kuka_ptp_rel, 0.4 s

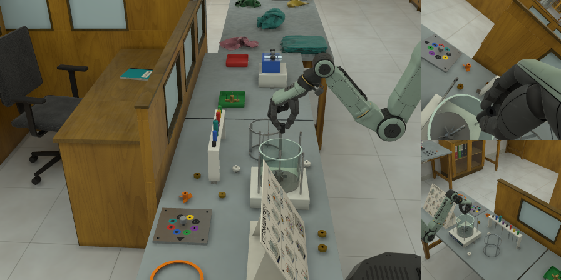R joints -5 14 126 -5 -101 4, 593 46 302, 2 -1 -100, 100 -4 2, 9, tips 20 41 148, 31 69 150, 8 69 149, -14 51 67. Torso joints 749. Base. Camera 627 1683 1151, 12 -86 -49, -99 -13 -3

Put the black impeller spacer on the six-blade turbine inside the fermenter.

PTP_REL {A1 0.66, A2 -4.18, A3 -5.40, A4 2.51, A5 9.60, A6 -2.76}
GRIP(0.0)
